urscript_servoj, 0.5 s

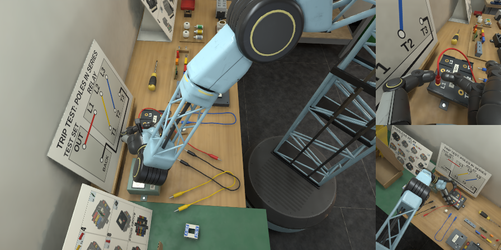R joints 35 101 18 50 87 -75 59, 622 -550 89, -41 -77 -49, -88 48 -2, 12, tips 0 -19 158, 30 112 166, 0 16 161, -30 113 166. Torso joints 929. Camera 845 -87 872, -38 -37 -85, -70 71 1
servoj([0.6174, 1.7637, 0.3197, 0.8748, 1.5197, -1.3066, 1.0281])
rq_move(235)
set_thumb([0.000, -0.019, 0.158])
set_index([0.030, 0.112, 0.166])
set_middle([0.000, 0.016, 0.161])
set_ring([-0.030, 0.113, 0.166])
set_torso([0.929])

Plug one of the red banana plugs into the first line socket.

rq_move(244)
set_thumb([0.000, -0.017, 0.158])
set_index([0.030, 0.125, 0.157])
set_middle([0.000, 0.014, 0.160])
set_ring([-0.030, 0.125, 0.157])
